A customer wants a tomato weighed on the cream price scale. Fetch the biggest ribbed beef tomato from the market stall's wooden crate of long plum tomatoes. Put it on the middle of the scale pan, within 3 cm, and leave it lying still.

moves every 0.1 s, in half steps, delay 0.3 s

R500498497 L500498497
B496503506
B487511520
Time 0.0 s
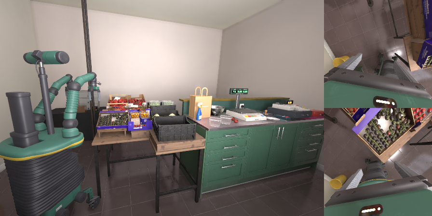C512 R316563617500600500596500473110e310522544 L217567669500600500596500473110e214540602

B476520537
B467526550
B464528555
B468526550
B476519537
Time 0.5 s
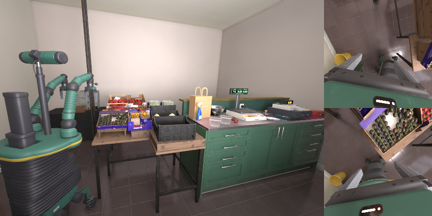C512 R302564616499600499598501481110e303522543 L199567660499600500598501481110e204540595

B487509519
B499501506
B509499504
B517500507
B525502510
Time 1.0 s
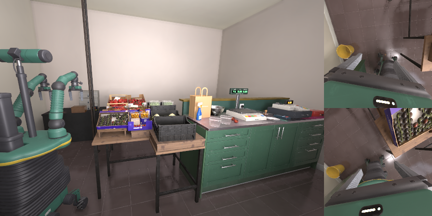C512 R271562610501600500600499494110e284522539 L163568640501600501600499494110e178540575

B532503513
B538503515
B544503518
B550504521
B555504524
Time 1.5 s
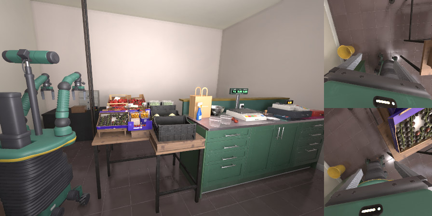C512 R269563627500600500600500499110e283522556 L160567652500600500600500499110e175540588

B559504526
B563504527
B566505528
B568506529
L500498497 B569506529
